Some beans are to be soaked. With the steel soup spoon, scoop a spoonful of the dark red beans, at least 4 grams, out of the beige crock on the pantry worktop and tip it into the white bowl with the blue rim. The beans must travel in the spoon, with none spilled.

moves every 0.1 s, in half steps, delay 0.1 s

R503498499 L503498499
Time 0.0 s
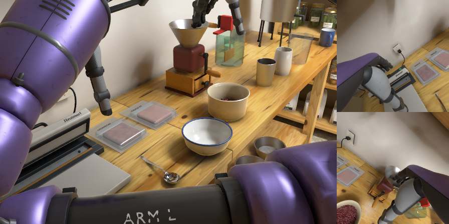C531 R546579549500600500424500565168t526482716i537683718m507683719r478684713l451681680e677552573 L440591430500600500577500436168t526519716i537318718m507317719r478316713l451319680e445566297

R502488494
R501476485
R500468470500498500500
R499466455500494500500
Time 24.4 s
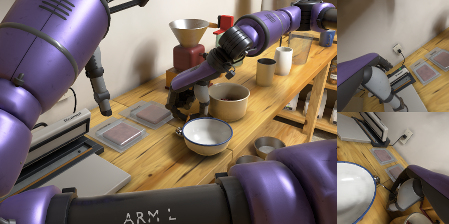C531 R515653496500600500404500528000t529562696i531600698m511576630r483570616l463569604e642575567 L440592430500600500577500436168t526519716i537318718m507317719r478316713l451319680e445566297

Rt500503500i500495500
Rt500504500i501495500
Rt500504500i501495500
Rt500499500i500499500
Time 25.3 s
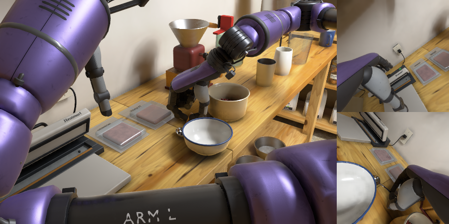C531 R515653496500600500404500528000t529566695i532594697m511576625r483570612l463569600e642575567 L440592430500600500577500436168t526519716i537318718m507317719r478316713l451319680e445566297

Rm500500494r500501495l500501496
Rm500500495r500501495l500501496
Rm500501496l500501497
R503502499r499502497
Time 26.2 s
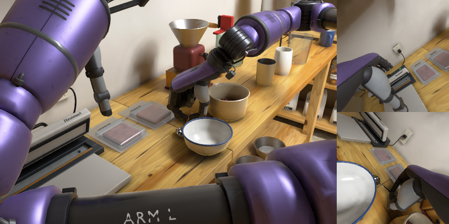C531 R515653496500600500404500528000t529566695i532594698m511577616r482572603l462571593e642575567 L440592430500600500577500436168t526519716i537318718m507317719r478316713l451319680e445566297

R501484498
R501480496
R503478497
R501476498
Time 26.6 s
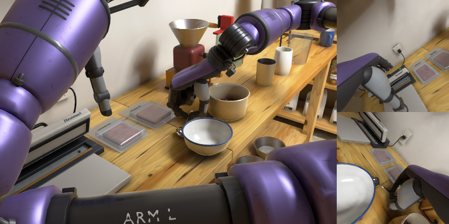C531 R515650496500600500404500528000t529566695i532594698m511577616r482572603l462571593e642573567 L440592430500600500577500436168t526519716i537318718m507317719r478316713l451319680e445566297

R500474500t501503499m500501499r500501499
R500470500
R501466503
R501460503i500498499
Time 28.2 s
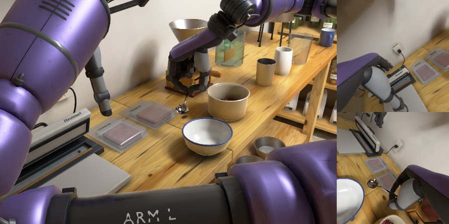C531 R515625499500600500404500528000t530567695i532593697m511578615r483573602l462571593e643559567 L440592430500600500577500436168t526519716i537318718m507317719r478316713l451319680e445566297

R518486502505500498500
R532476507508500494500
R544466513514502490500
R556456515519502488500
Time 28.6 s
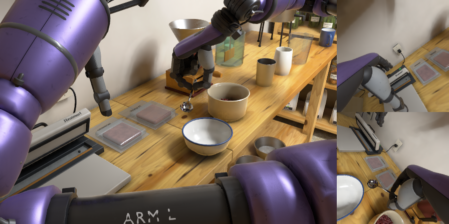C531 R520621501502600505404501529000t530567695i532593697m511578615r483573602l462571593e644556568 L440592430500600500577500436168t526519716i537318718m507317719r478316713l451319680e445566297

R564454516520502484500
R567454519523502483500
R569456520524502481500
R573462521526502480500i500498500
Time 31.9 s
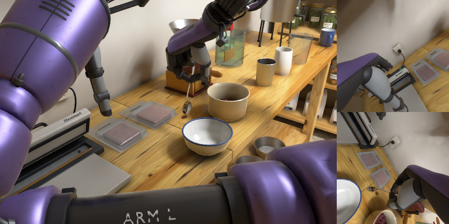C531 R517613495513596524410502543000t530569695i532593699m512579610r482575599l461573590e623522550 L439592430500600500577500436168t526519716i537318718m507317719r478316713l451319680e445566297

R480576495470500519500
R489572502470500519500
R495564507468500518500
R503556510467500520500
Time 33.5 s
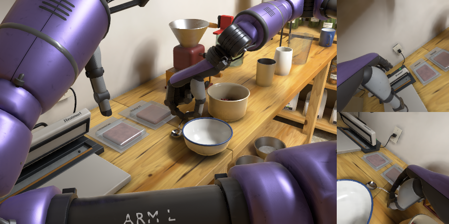C531 R511651495494599488409500542000t529568695i532593698m512579610r482575598l462573589e642560567 L439592430500600500577500436168t526519716i537318718m507317719r478316713l451319680e445566297

R501504498515500493500t500502499i500497498m500500502r500499501l501499501
R503500499508500494500t500501499i500499499m500500499r500500499l500500499
Rt500500499i500501500m500500498
Rt500498500i500502500l500501499
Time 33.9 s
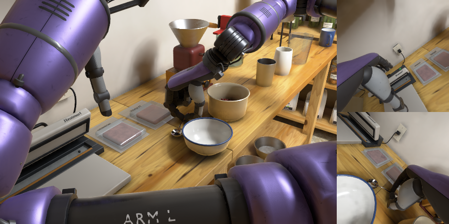C531 R512652496500600499410500543000t529567696i532593698m512578613r483574601l462572591e633556563 L439592430500600500577500436168t526519716i537318718m507317719r478316713l451319680e445566297

R501500498t500497500i500503500
Rt501496500i500504500
Rt500490500i498512500m500497506r500498507l501497506
Rt500493500i498513500m499498512r500499507l501499506
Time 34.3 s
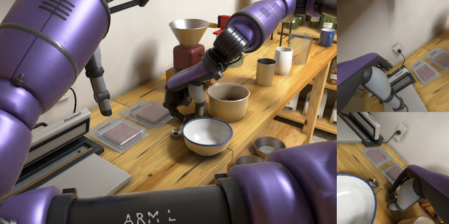C531 R512652496501600500409501543000t529564695i532596698m512578611r483574600l461573590e633555563 L440592430500600500577500436168t526519716i537318718m507317719r478316713l451319680e445566297

Ri498512500m499498512r500499505l501497508
Rm500501509r500499503l500500505
Ri500499500m500502506r499499503l501500503
Rm500501504r499500503l501500503
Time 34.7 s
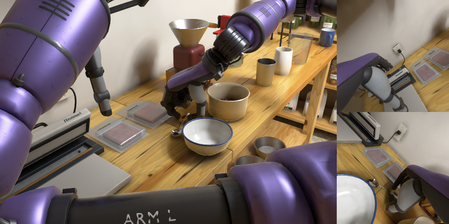C531 R512652496500600500409500542010t529557695i530611698m511575625r483572607l462570599e633555563 L440592430500600500577500436168t526519716i537318718m507317719r478316713l451319680e445566297

Ri500496500m500500503r500500504
Ri500498500m500500502l501499502
Rr500500503l501499502
R503498499r500499503
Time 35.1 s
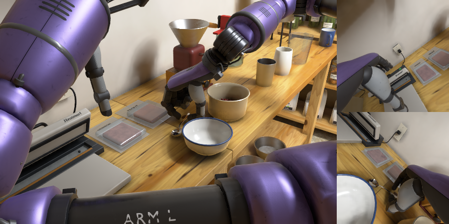C531 R512652496501600500409501542009t529557695i530608698m511576629r483572612l462569602e633555563 L440592430500600500577500436168t526519716i537318718m507317719r478316713l451319680e445566297

R505498504500496500500l501499501
R506500506500494500500r500499502
R507500509499494502500
R507502509499492502500
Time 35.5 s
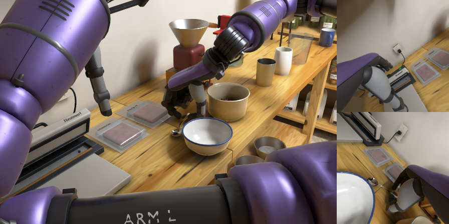C531 R512652497501600500408501540009t529557695i530608698m511576629r483571615l463568604e634555564 L440592430500600500577500436168t526519716i537318718m507317719r478316713l451319680e445566297

R507500509500492500500
R507500509500494500500
hold
hold
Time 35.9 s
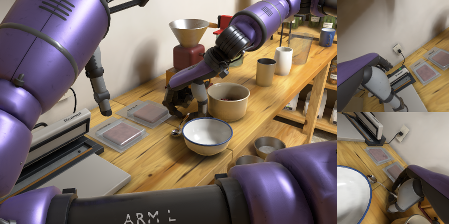C531 R513653499500600500406500535009t529557695i530608698m511576630r483570615l463568604e639556565 L440592430500600500577500436168t526519716i537318718m507317719r478316713l451319680e445566297

R503498499
hold
Rt500503500i500495500
Rt500504500
Rt500504500i501494500
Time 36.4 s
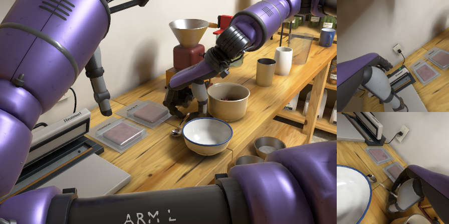C531 R513653499500600500406500535006t529558695i530606698m511576629r483570615l463568604e639556566 L440592430500600500577500436168t526519716i537318718m507317719r478316713l451319680e445566297

Rt500503500i501494499
Ri501494499
Rt500502500i500495500
Rt500503500i500495500
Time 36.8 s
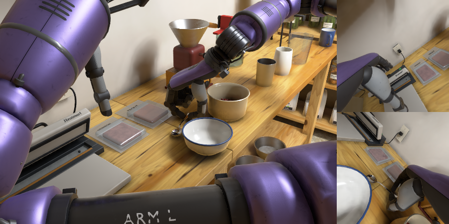C531 R513653499500600500406500535000t529562696i531599698m511576630r483570615l463568604e639556566 L440592430500600500577500436168t526519716i537318718m507317719r478316713l451319680e445566297

Rt500503500i500495500
Rt500504500i501495500m499501501
Rt500504500i501496500
Rt500504500
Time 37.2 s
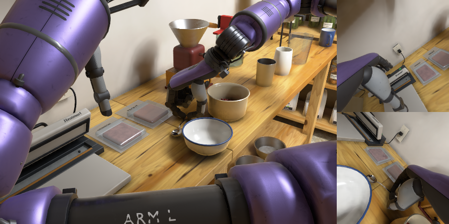C531 R513653499500600500406500535000t529566696i532594699m511576630r483570615l463568604e639556566 L440592430500600500577500436168t526519716i537318718m507317719r478316713l451319680e445566297

R501500498t500501499i501498499m499500499
R501502498t500502498i501496497m500500495r500501496l500501496
Ri500496497m501499494r500500495l501501495
Rt500504498i499496498m501500494r500500495
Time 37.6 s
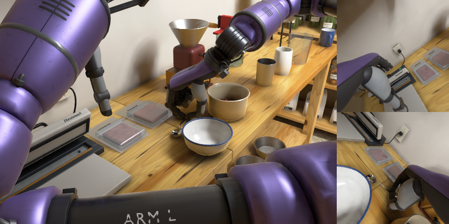C531 R513653499500600500406500535000t529566695i533593698m510576627r483571613l463569602e639556566 L440592430500600500577500436168t526519716i537318718m507317719r478316713l451319680e445566297

R503500497m500500494r500500495l501501496
Rt501505499i501495498m500500494r500501495l501501496
Rm500500495r500501495l501501496
R503498499m500500495r500501495l500501496
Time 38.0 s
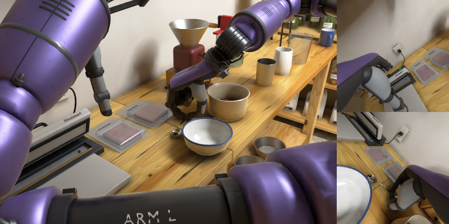C531 R513653499500600500406500535000t529566695i532593698m511576619r483571606l463570596e639556566 L440592430500600500577500436168t526519716i537318718m507317719r478316713l451319680e445566297

R503494499m500500495r499501495l500501496
R503488499m500501495r499501495l500501496
R501482498
R501480498m500502497r500502498l500502498
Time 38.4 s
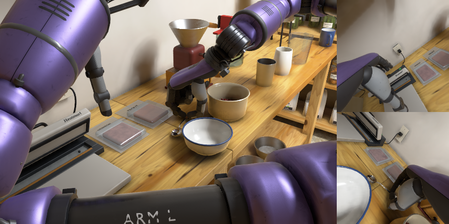C531 R513651499500600500406500535000t529567696i532593699m511577612r483572600l462572591e639556566 L440592430500600500577500436168t526519716i537318718m507317719r478316713l451319680e445566297

R501478498
R503476499r499503498
R503472499
R501466498
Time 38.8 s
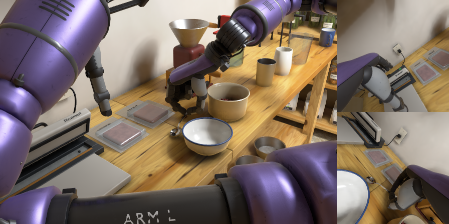C531 R513647500500600500406500535000t530567696i532593698m511579610r482574598l461573589e640553566 L440592430500600500577500436168t526519716i537318718m507317719r478316713l451319680e445566297

R501464498
R502460501
R504456501
R504448501e499474496
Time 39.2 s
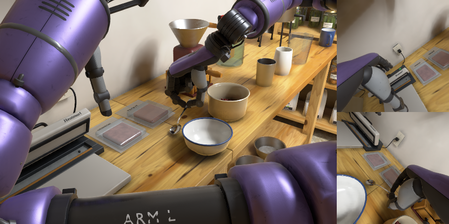C531 R513639500500600500406500535000t530567696i532593698m511579610r482575598l461574589e641549566 L440592430500600500577500436168t526519716i537318718m507317719r478316713l451319680e445566297

R504444501
R503440503
R506448502
R504460501
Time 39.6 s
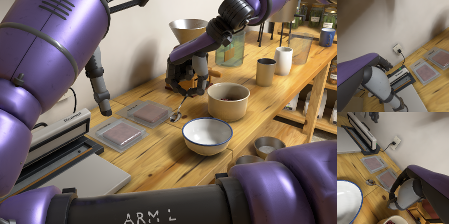C531 R514627501500600500406500535000t530567696i532593698m511579610r482575598l461574589e643542565 L440592430500600500577500436168t526519716i537318718m507317719r478316713l451319680e445566297

R502476501
R503488499
hold
hold
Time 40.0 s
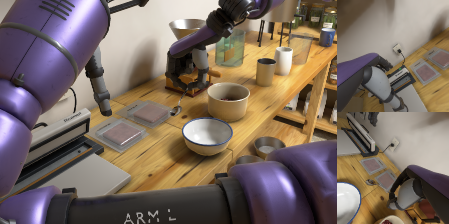C531 R514622501500600500406500535000t530567696i532593698m511579610r482575598l461574589e644539565 L440592430500600500577500436168t526519716i537318718m507317719r478316713l451319680e445566297

R508494501503500499500
R515486505505498498500
R528474510507498498500
R544464513510496497500
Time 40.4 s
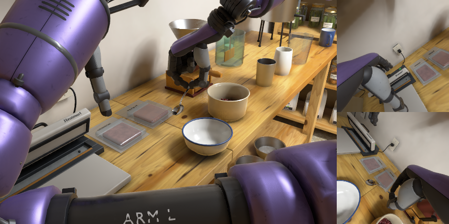C531 R516621503501600503406500534000t530567696i532593698m511579610r482575598l461574589e645538565 L439592430500600500577500436168t526519716i537318718m507317719r478316713l451319680e445566297

R557456518513496494500
R562452522516496491500
R565452525519494490500
R570456524519494490500e531466496
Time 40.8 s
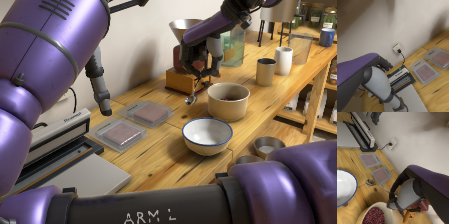C531 R529611508503599513405499531000t530567696i532593698m511579610r482575598l461574589e654532566 L440592430500600500577500436168t526519716i537318718m507317719r478316713l451319680e445566297

R573460528519496490500
R573464528519496488500
R572472530522496486500
R569480528524496487500
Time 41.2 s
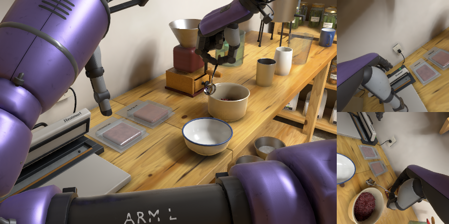C531 R544603516507596528404499527000t530567696i532593698m511579610r482575598l461574589e665524566 L440592430500600500576500436168t526519716i537318718m507317719r478316713l451319680e445566297

R562486528524496485500
R555490530526498486500
R545496529525502488500e486482491
R534502523523502489500
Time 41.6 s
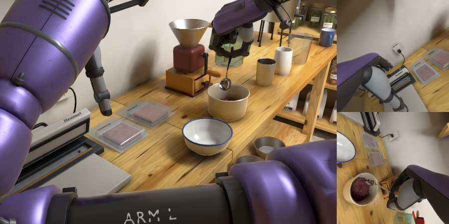C531 R557600524511588545403500524000t530567696i532593698m511579610r482575598l461574589e672521565 L440592430500600500577500436168t526519716i537318718m507317719r478316713l451319680e445566297

R523500514519502490500
R514500509511502493500
R508500503506500496500
hold
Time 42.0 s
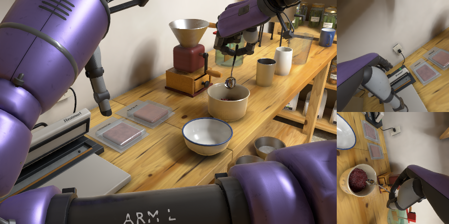C531 R562600528515583554403501525000t530567696i532593698m511579610r482575598l461574589e671517564 L439592430500600500577500436168t526519716i537318718m507317719r478316713l451319680e445566297

hold
hold
hold
R503506499
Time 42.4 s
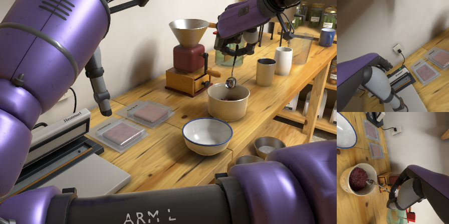C531 R562600528516582555403502525000t530567696i532593698m511579610r482575598l461574589e670517563 L440592430500600500577500436168t526519716i537318718m507317719r478316713l451319680e445566297

R503514499501498503500
R504530499502494505500
R506540500502494507500
R506546500502496505500
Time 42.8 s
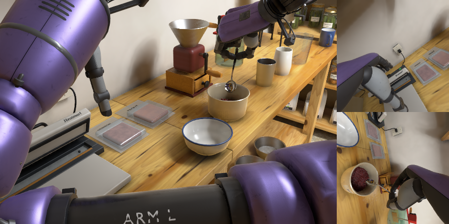C531 R562605529512581557403499523000t530567696i532593698m511579610r482575598l461574589e670519564 L440592430500600500577500436168t526519716i537318718m507317719r478316713l451319680e445566297

R503544497
R501538496
R501528496
R501518496
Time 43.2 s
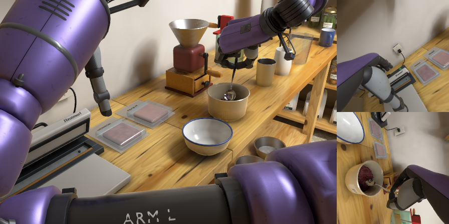C531 R562614529511581558402497522000t530567696i532593698m511579610r482575598l461574589e669525567 L439592430500600500577500436168t526519716i537318718m507317719r478316713l451319680e445566297

R500512494
R498508493
R500508494497500501500
R499510496496500501500
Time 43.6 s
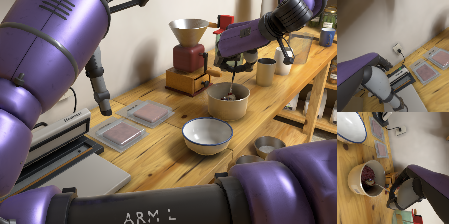C531 R562618528511581558402497522000t530567696i532593698m511579610r482575598l461574589e667527567 L439592430500600500577500436168t526519716i537318718m507317719r478316713l451319680e445566297

R499510496496500501500e499512504
R498508495495500502500
R498508493
R500508494495498502500
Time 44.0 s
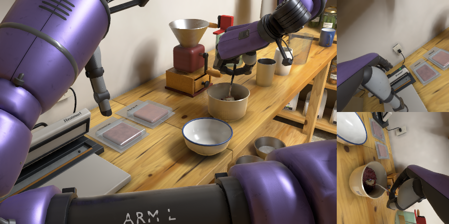C531 R561620528510583555402497522000t530567696i532593699m511579610r482575598l461574589e667528567 L439592430500600500577500436168t526519716i537318718m507317719r478316713l451319680e445566297

R499508496495498502500
R498508495495500502500
R498508495495500502500
R496506494495500502500
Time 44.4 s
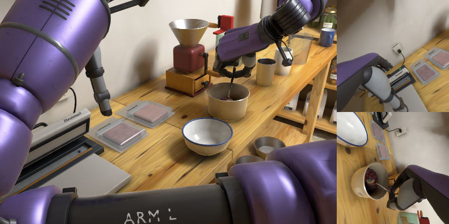C531 R560623527509585552402497521000t530567696i532593699m511579610r482575598l461574589e668530568 L440592430500600500577500436168t526519716i537318718m507317719r478316713l451319680e445566297

R498506493495500502500
R498506493493500502500
R496506492492500504500
R496506492492500504500
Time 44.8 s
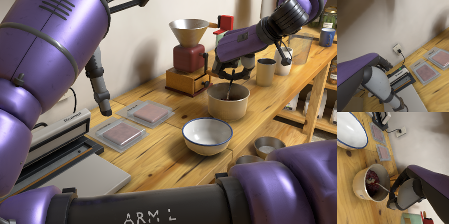C531 R559624526508587548402497522000t530567696i532593699m511579610r482575598l461574589e670532569 L440592430500600500577500436168t526519716i537318718m507317719r478316713l451319680e445566297

R496506492492500504500
R494504492492500504500
R494502492492500504500
R494502492490500503500
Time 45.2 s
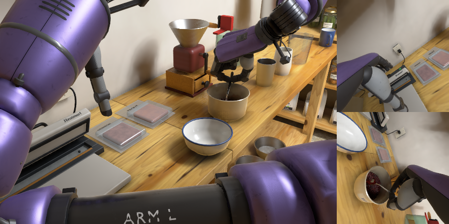C531 R558626524506590543402496522000t530567696i532593699m511579610r482575598l461574589e672535570 L440592430500600500577500436168t526519716i537318718m507317719r478316713l451319680e445566297

R496502494488500504500
R496502494487500506500
R499500497487498506500
R500498500487498508500
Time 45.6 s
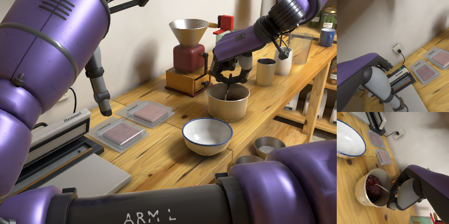C531 R556627522504594535403496522000t530567696i532593698m511579610r482575598l461574589e676537571 L440592430500600500577500436168t526519716i537318718m507317719r478316713l451319680e445566297

R503494503486498510500t499504498
R504492506485496512500
R506490508485496512500
R507490511485496514500
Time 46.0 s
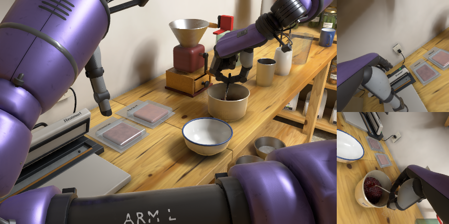C531 R556626523497597526402492520000t529567695i532593699m511579610r482575598l461574589e687542572 L440592430500600500577500436168t526519716i537318718m507317719r478316713l451319680e445566297

R507488511485496514500
R509488512484496516500
R507488511484496516500
R507490511482496515500
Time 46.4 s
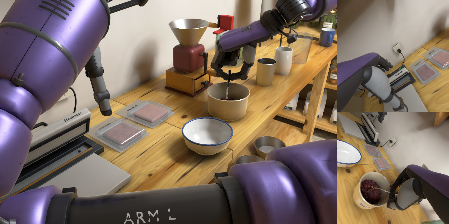C531 R556624525488598514403485518000t529568695i532593699m511579610r482575598l461574589e703548571 L440592430500600500577500436168t526519716i537318718m507317719r478316713l451319680e445566297

R507490511482498515500
R507490511484498516500e546522489
R507490509485498514500
R507490509483498513500
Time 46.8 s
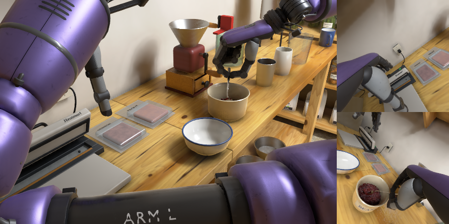C531 R557623526478598502404478517000t529568695i532593699m511579610r482575598l461574589e718553569 L440592430500600500577500436168t526519716i537318718m507317719r478316713l451319680e445566297

R507492509483500513500
R506492508482500515500
R506494506483500513500
R506496506483500511500
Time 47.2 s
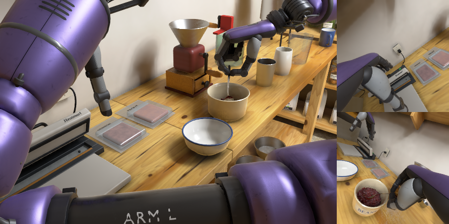C531 R557621528469594489406471519000t529568695i532593699m511579610r482575598l461574589e729558565 L440592430500600500577500436168t526519716i537318718m507317719r478316713l451319680e445566297

R504498506483500511500
R504498506487500508500
R506498502492502506500t501502500i500497499
R503498499
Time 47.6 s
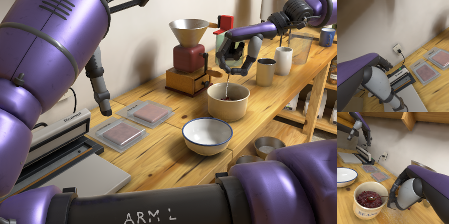C531 R557621528464591479408468522000t529569694i533591697m511579610r482575598l461574589e736561563 L440592430500600500577500436168t526519716i537318718m507317719r478316713l451319680e445566297

hold
Rt501503499
hold
hold
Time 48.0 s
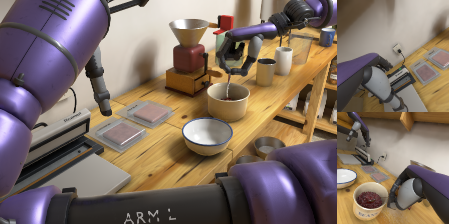C531 R557621528462590478408467523000t529569695i532591698m511579610r482575598l461574589e737562562 L440592430500600500577500436168t526519716i537318718m507317719r478316713l451319680e445566297

hold
Rt500501500i500499499m500500502r500500501l501499501
Rt501500500m500499505r501499504l501498503
Rm500499506r501498505l501498505
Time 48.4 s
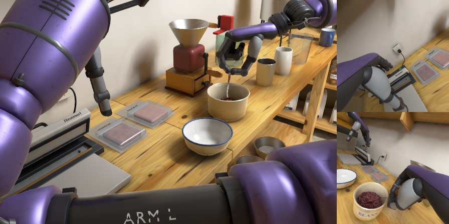C531 R557621528462590478408467523000t529569695i532592698m512578611r482574599l461573590e737561562 L440592430500600500577500436168t526519716i537318718m507317719r478316713l451319680e445566297

Rm500499505r501499505l500498504
Rm500499504r500499503l500499503
hold
Rr500500501l501500501
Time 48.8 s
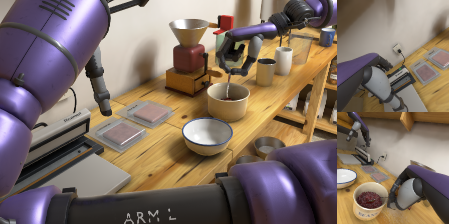C531 R557621528462590478408467523000t529568695i532592698m512576617r483573605l461570595e737561562 L440592430500600500577500436168t526519716i537318718m507317719r478316713l451319680e445566297

Rm499501501r500500501
hold
Ri501498500
hold
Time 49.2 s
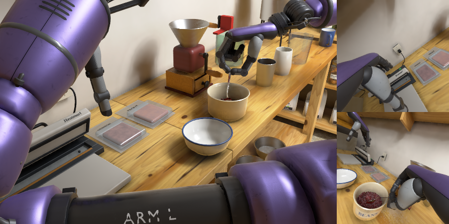C531 R557621528462590478408467523000t529568695i532592698m511577618r483572606l462570596e737561562 L440592430500600500577500436168t526519716i537318718m507317719r478316713l451319680e445566297

Ri501498499
Rt500501500m500500501
hold
Rr499500500
